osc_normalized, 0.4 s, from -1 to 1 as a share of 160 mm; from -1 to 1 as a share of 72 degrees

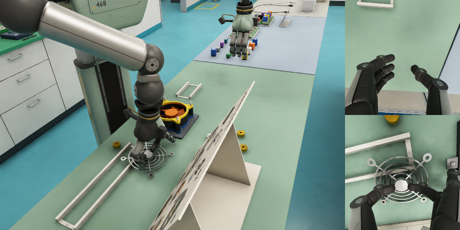R 483 -154 18, -14 -6 -99, -29 96 -2, 24, tips 0 -24 128, 23 96 135, 0 18 130, -23 97 134. L 369 395 163, 0 -2 -100, -41 91 -2, 36, tips 0 28 145, 23 -26 147, 0 -26 146, -23 -26 147. Base. Camera 1059 -462 573, -68 49 -54, 62 78 -8

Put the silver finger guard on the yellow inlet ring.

[-0.003, 0.001, 0.033, 0.000, 0.000, 0.000, 0.86, 0.000, 0.000, 0.000, 0.000, -0.008, 0.006, 0.000, 0.000, 0.000, 0.000, -0.039, 0.024, 0.000, 0.000, 0.000, 0.000, 0.000, 0.000, 0.43, 0.000, 0.000, 0.000, 0.000, 0.000, 0.000, 0.000, 0.000, 0.000, 0.000, 0.000, 0.000, 0.000, 0.000, 0.000]
